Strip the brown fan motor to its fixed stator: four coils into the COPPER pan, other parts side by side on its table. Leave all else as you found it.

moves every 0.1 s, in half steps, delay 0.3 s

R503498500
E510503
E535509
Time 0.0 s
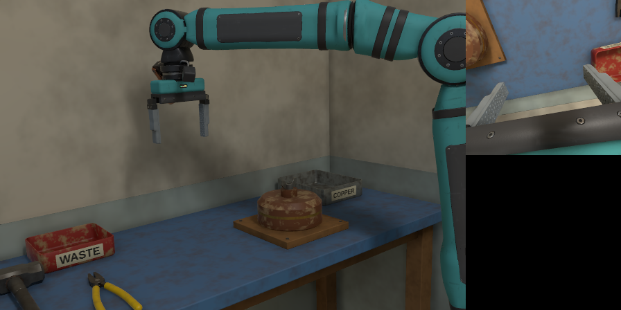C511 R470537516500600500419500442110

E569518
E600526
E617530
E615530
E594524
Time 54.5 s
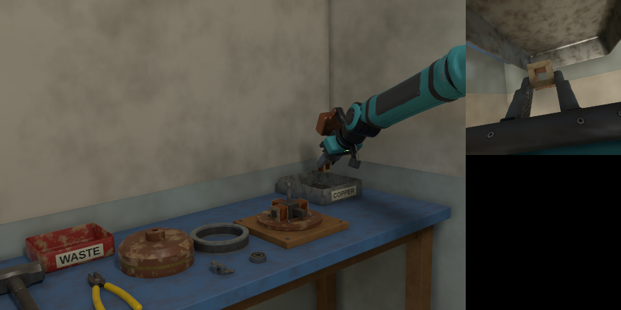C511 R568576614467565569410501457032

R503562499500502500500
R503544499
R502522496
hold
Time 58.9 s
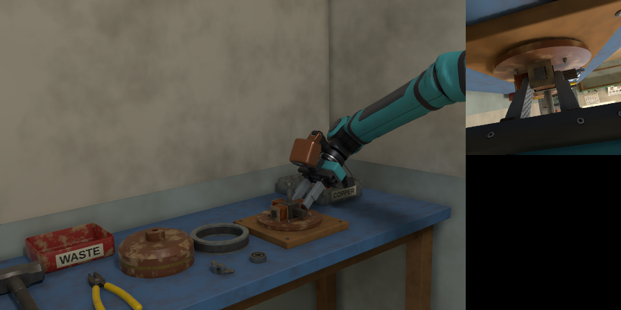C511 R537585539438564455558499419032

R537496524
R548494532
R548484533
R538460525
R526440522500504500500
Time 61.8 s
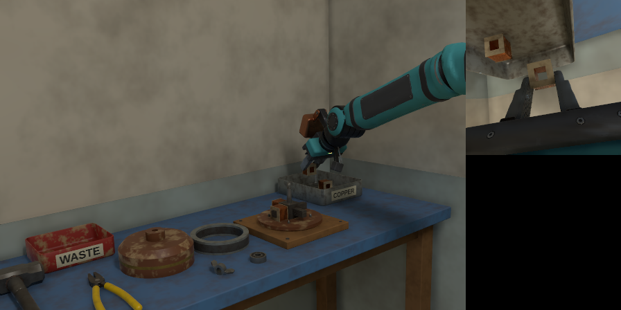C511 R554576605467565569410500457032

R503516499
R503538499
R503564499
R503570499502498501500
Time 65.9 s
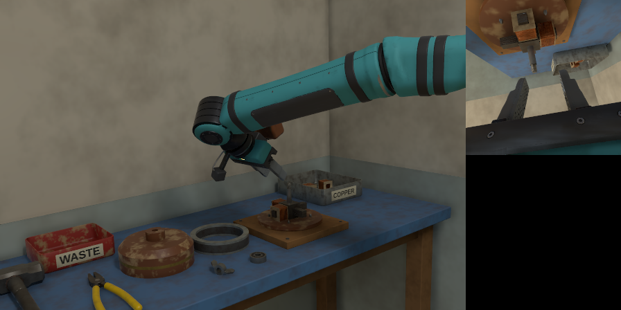C511 R523565532558564550436499577046

R519566509
R514540505
hold
hold
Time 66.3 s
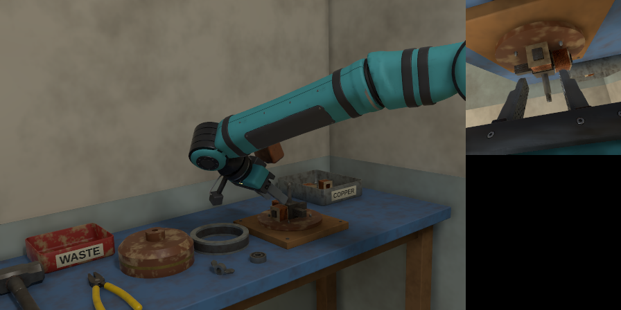C511 R524579530562564545441500581046

hold
hold
R503498500500500500460
R503498500500500500460
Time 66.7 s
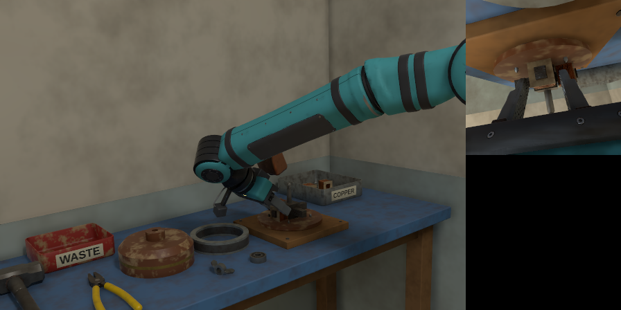C511 R525585531562565544441501581046

R501498498500500500467
hold
R493498493502500501500
R478498482
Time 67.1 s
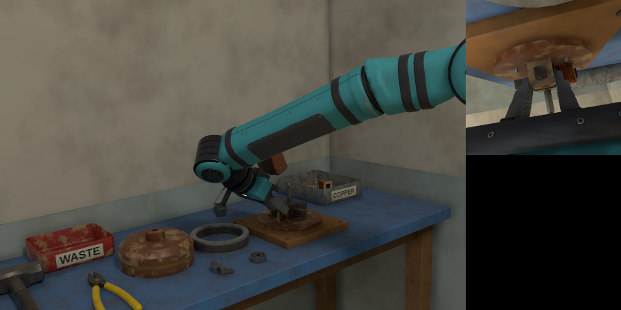C511 R525585531562565544441501581032

R462496470
R454494465
R459478468
R475452477
R488420486
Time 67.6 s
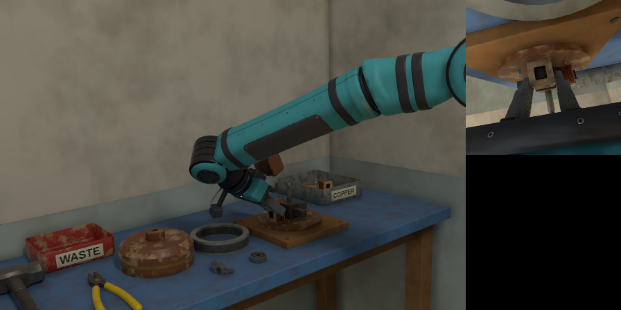C511 R522585528562564545441500581032

R495394494500498500500
R506388509501492498500
R522402531501482498500
R543432559503472500500
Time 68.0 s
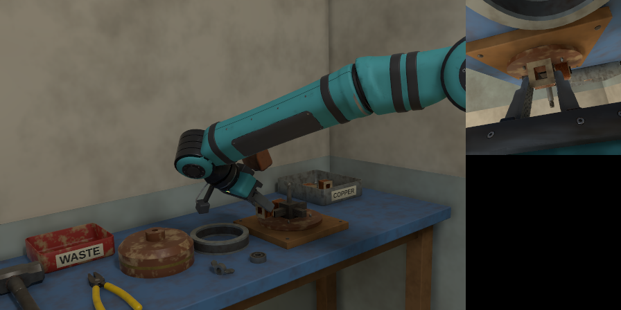C511 R516578524562565545441500581032

R561462584502460501500
R574484598502452501500
R579494605501448501500
R581498607501446502500
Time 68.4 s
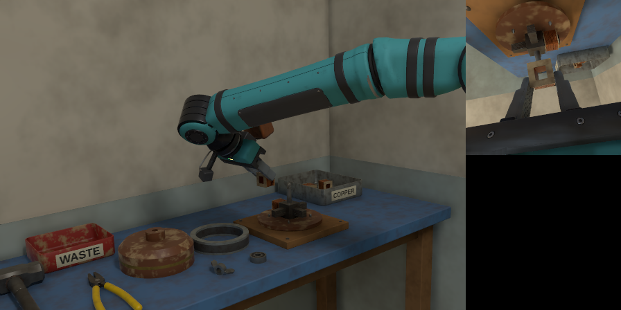C511 R519561529558564550434500575032

R579500606501446502500
R579504606503446501500
R578512604503448501500
R577520602502448499500
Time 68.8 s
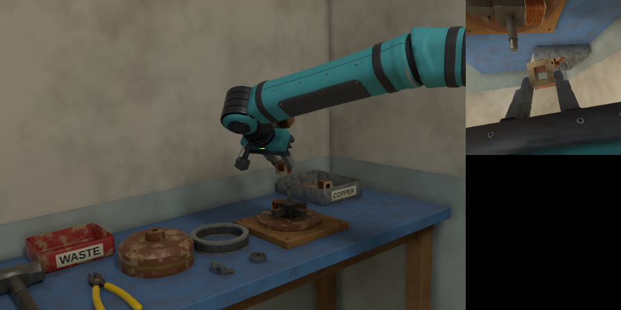C511 R532560547540565565415500553032

R577524601501448502500
R576530601500448502500
R577532599500450502500
R571532591502452500500
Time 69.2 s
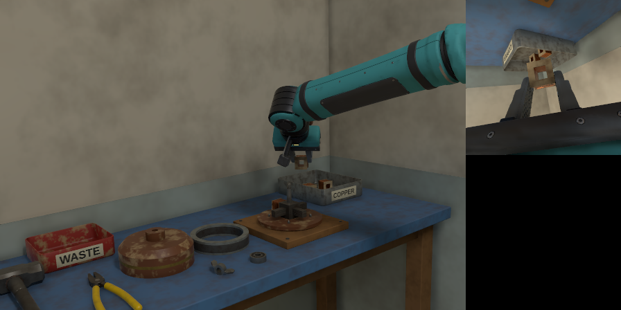C511 R545562566518565574403500524032

R564526580502458500500
R559524570502462502500
R554522564502466502500
R549520561502470500500
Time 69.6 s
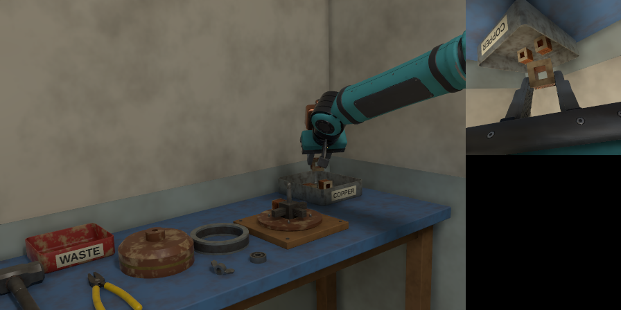C511 R557567582497565576400500496032

R546516555502472500500
R541514550502474501500
R536512542502476501500
R527506530502484501500
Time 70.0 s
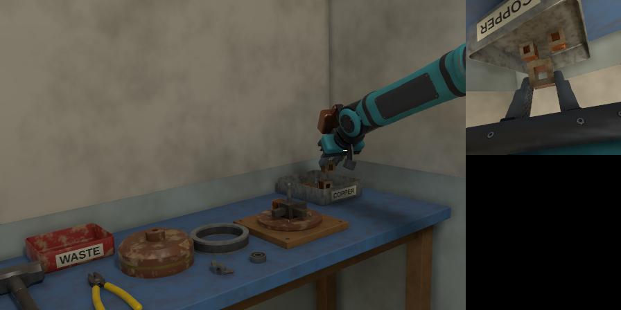C511 R567573596478565573404500471032

hold
R505498504
hold
hold
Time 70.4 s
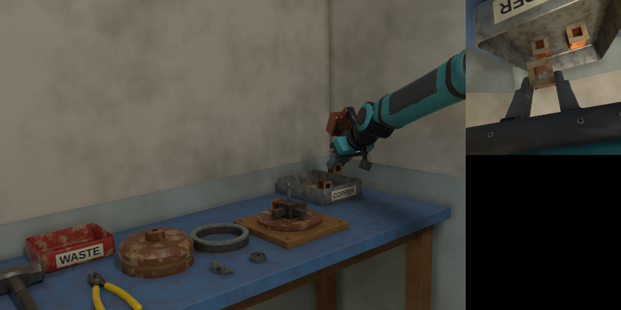C511 R574575605467564569409500458032

R501496498500498500500
hold
hold
hold
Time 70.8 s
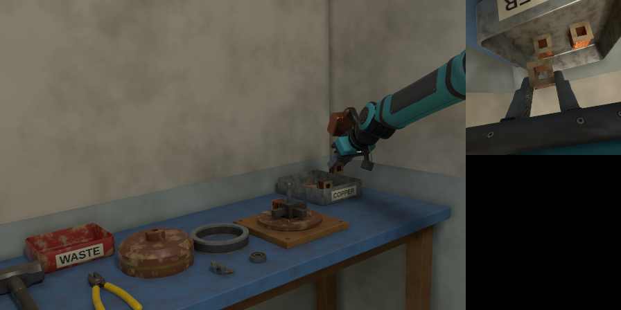C511 R574576605467564569410500457032

R502518496
R502542496
R502566496
R501572498
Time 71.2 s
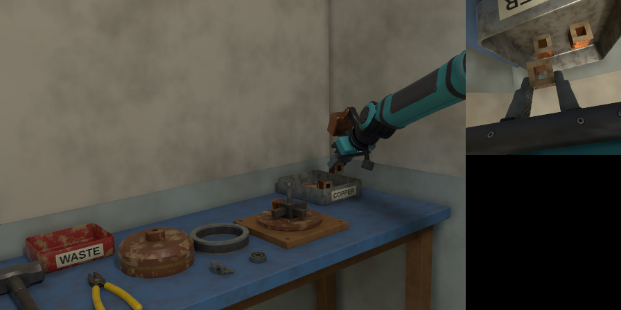C511 R574575605466564569410500456032

R501562498
R501546498
R502524496
hold
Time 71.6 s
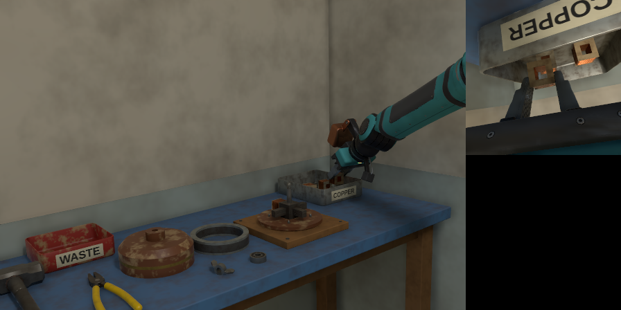C511 R574585605466564569410500456032

hold
R501500498498500499500
hold
hold
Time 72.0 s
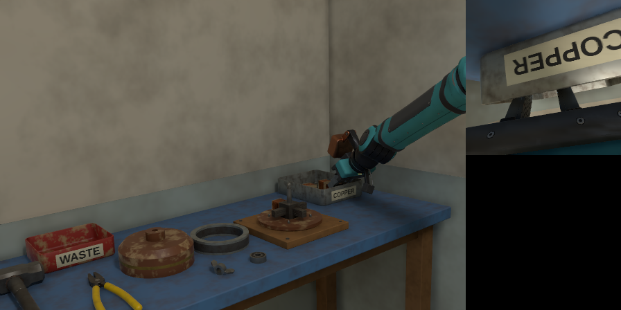C511 R575591605466564569410500456032

hold
R501496498500500500500
hold
hold
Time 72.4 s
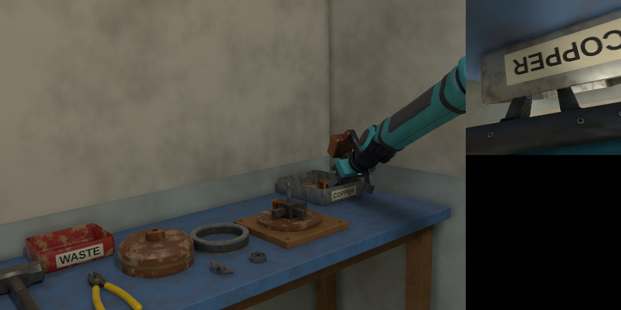C511 R575591605466564569410500456032

hold
R501498498500500500514
hold
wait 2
R501494498
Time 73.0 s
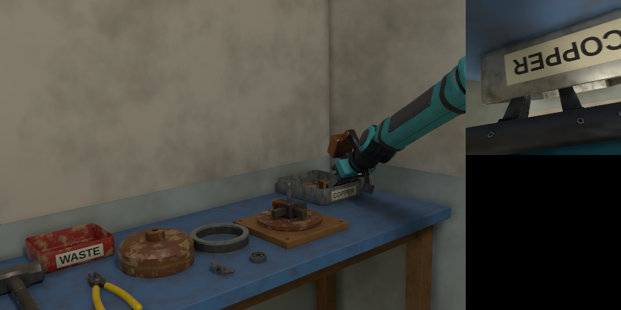C511 R575591605467564569410500456045

R501478498
R501458498
R496426494497500501500
R490406484496500500500
R469404463493498496500
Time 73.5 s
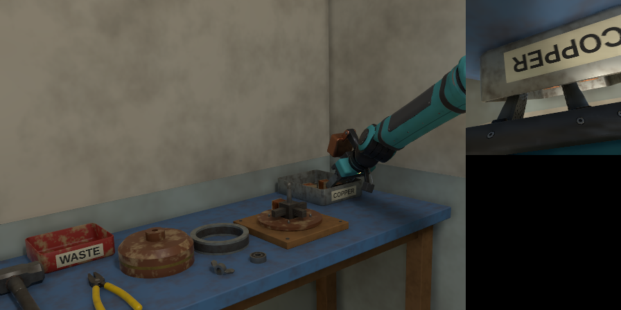C511 R574590605466564569410500456046

R448424437487496494500
R428450416482494491500
R417470402479492489500
R413478397478490486500
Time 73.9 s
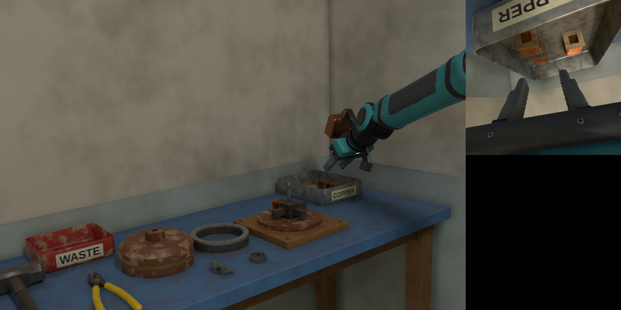C511 R571575601467567566410500455046

R411482394475490487500
R410482394475490487500
R411482393476492486500
R410482392476490486500
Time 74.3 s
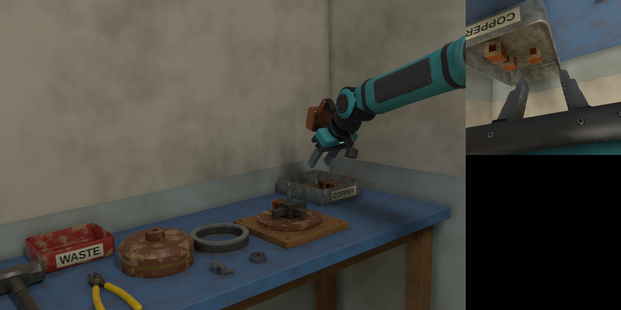C511 R557570584469577556413500451046

R410482393476490486500
R412484395477490488500
R418488398477492488500
R434510411480492490500
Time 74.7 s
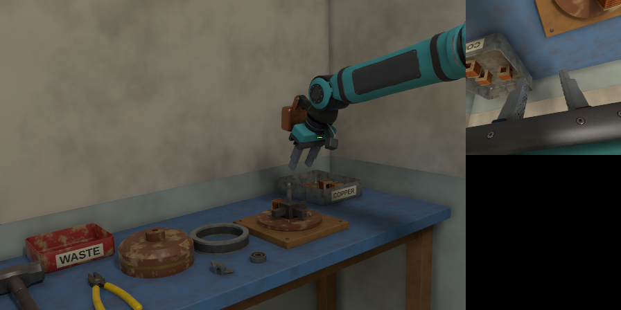C511 R540567566474587543415501447046

R450538431484494492500
R476572454
R493594471
R505588482
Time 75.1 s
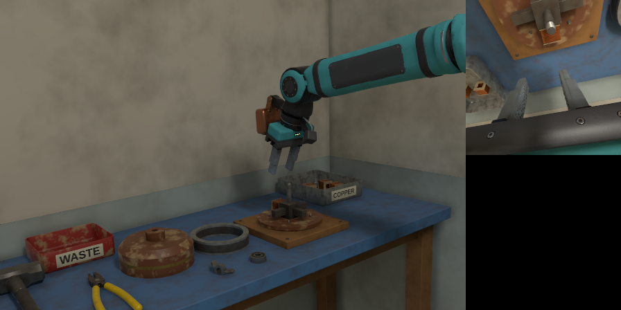C511 R527566549479593531418501443046

R509568487
R507538493
hold
R502502497
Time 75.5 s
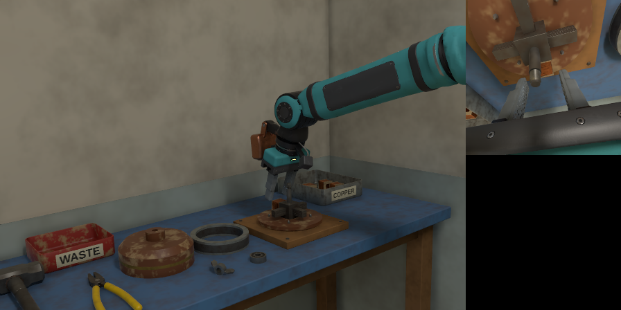C511 R525582544480594528418500442046

hold
hold
R501496498500500500460
R503496500500500500460
R503496500500500500467
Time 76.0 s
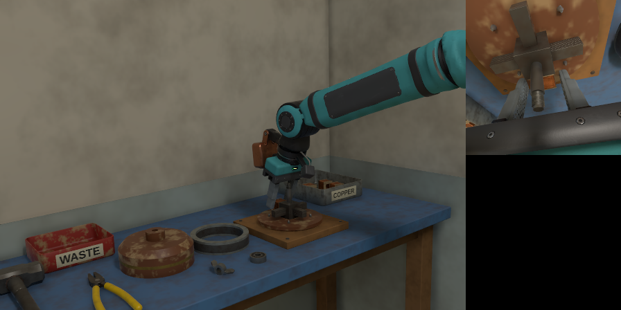C511 R525585543480594528418500442046

hold
R501496498
R493496510
R483496524501498498500
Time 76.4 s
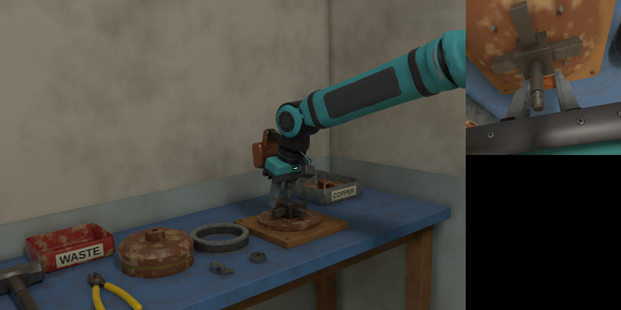C511 R525585543480594528418500442032

R472496539
R467496546
R472478539
R482458529
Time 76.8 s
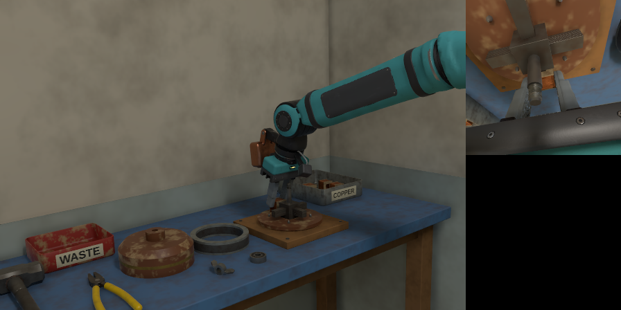C511 R523585546480594528419500442032

R497440525
R512438528502502501500
R533454546500504500500
R554474561500508500500
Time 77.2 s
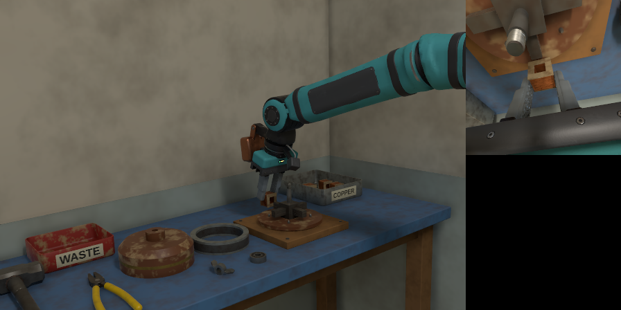C511 R519581553481594528419501441032

R574492575500510500500
R585500581500510500500
R590500584500510500500
R591500587500510500500
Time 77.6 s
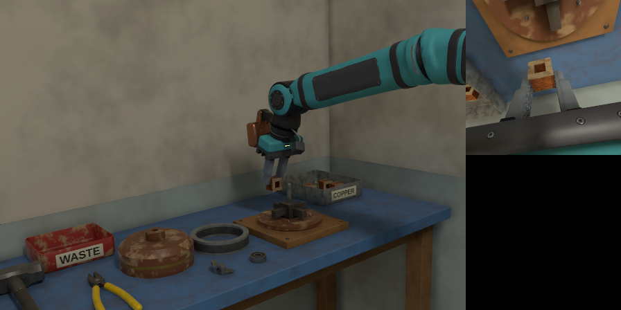C511 R525575562481594528417500444032

R591500588503510499500
R592502588503510499500
R588502584503510499500
R580500577500510500500
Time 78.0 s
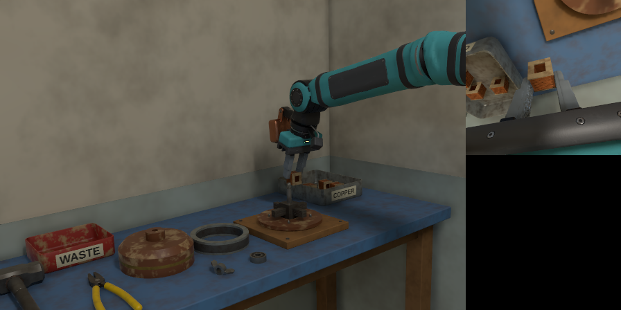C511 R540575577483594529414500449032

R565498560500508500500
R548498543501506498500
R528496523
hold
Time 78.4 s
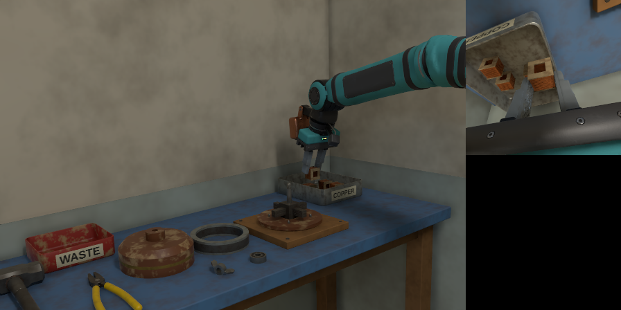C511 R555576592484594530411500454032

R505498503
hold
hold
R501516498499500502500
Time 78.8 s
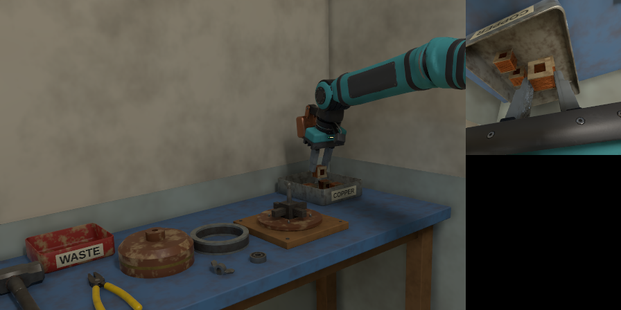C511 R560576596486594531410501456032

R502538496
R504564497501500503500
R504570495
R504560497
R502542496
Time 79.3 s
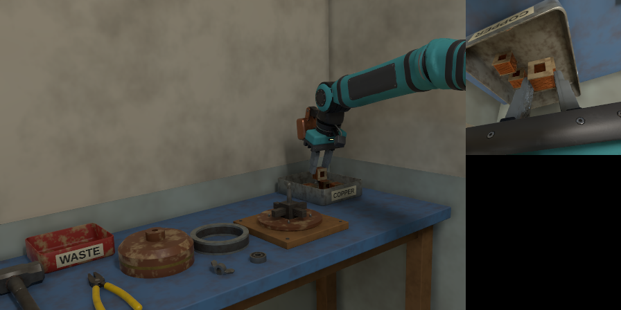C511 R560579596485594530410500456032

R501522498
hold
hold
hold
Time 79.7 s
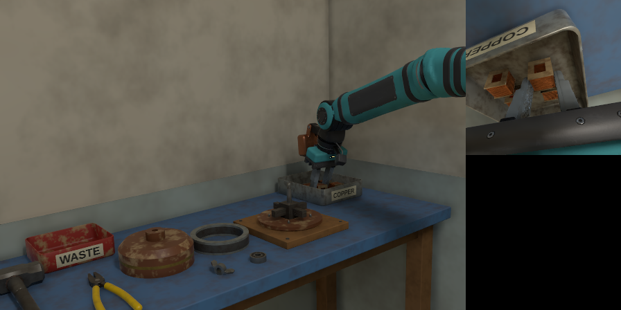C511 R560591596485594531410500456032

R503498499500500500518
hold
hold
hold
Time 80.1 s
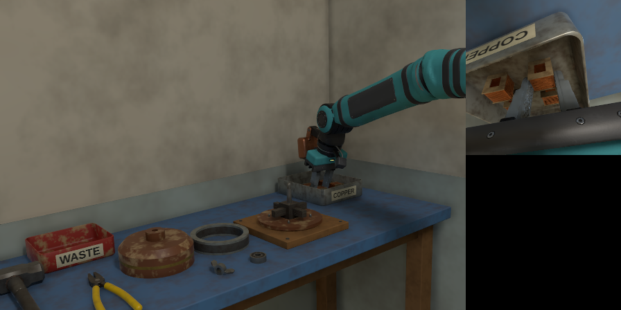C511 R560592596485594531410500456033

R502486496
R502466496
R501436494
R502408487
R502396468505496503500
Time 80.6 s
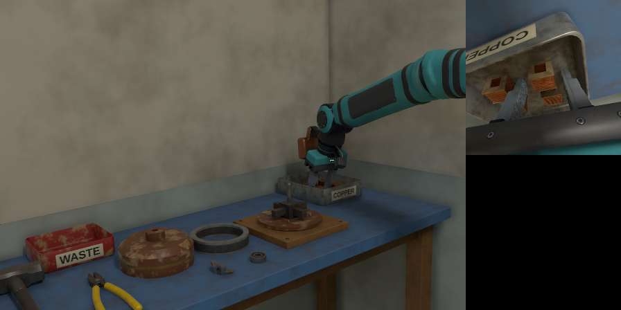C511 R560592596485594531410500456050

R504402437509494504500
R506414411513490509500
R505426393517490511500
R505436387517488511500
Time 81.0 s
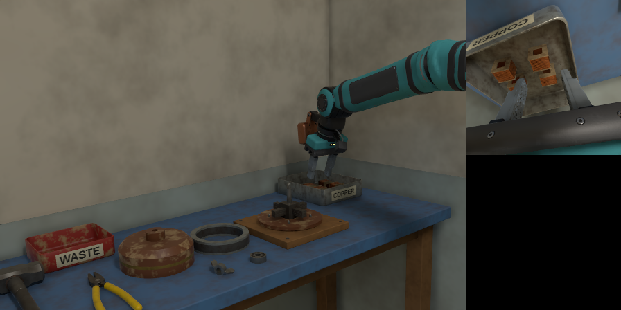C511 R560579594484594531410500456050

R505440384518488510500
R504440385517488510500
R506440385519488511500
R505440383518488513500
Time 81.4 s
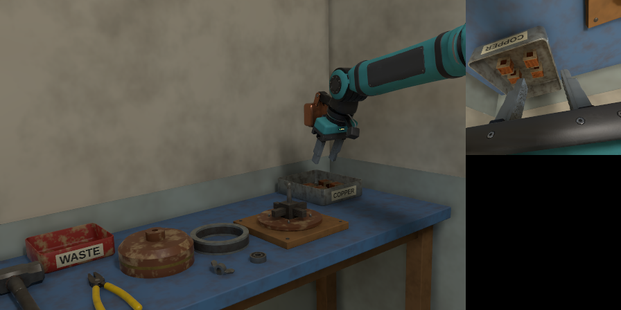C511 R561565577477589539413499450050

R505440382517488514500
R505440382515488513500
R504438383515488513500
R504440386516488512500
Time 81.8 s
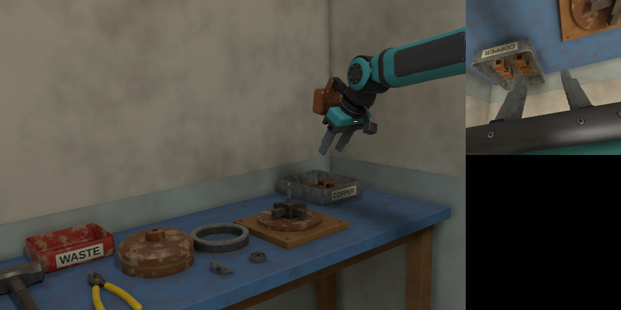C511 R561555557468582547417500444050

R504444392516488512500
R504452408513490510500
R501464429508492509500
R502478454
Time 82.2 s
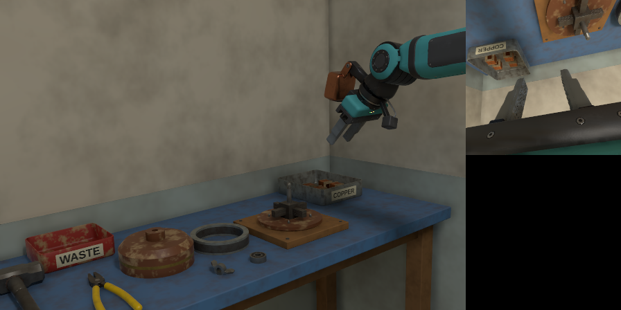C511 R562544536458574552422500438050

R501488477
hold
hold
R500496497502500501500
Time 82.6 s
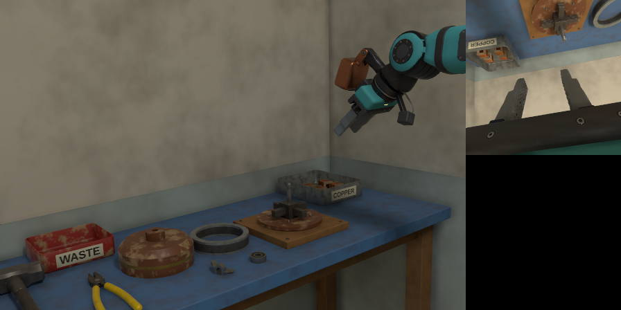C511 R562537522452568555425500434050

hold
hold
R501498498
hold
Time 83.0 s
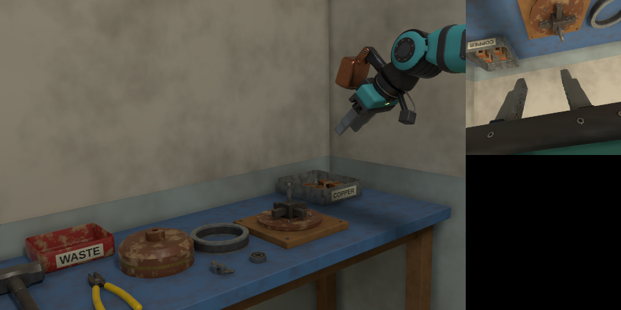C511 R562537522452569554425499434050

hold
hold
hold
hold
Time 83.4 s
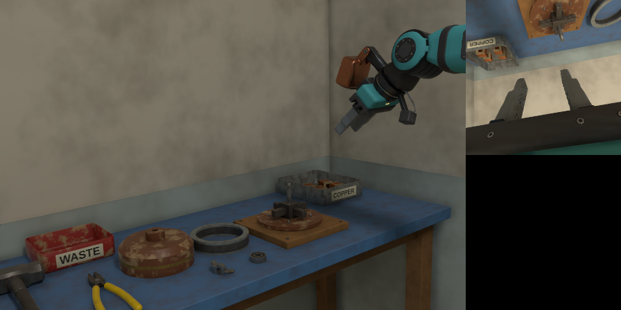C511 R562537522451568555425500434050

hold
hold
hold
hold
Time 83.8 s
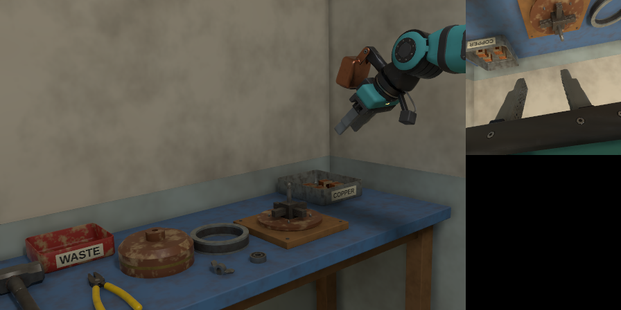C511 R562537522451568555425500434050

done
